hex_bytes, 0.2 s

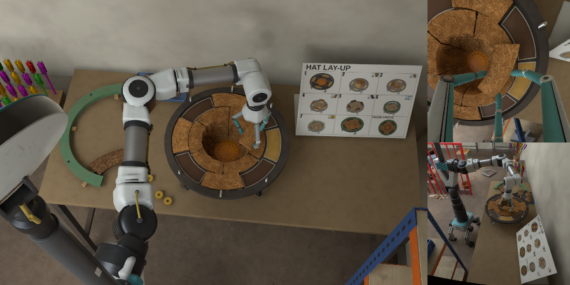R 101 1590 883, 0 100 0, 94 0 -34, 64, tips 0 -38 199, 34 19 200, -34 19 199. Base. Camera 1748, -2 88 47, 100 2 0

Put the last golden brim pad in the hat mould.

7F49F981F7FC7F774FB76800800800800800800800800800800800800
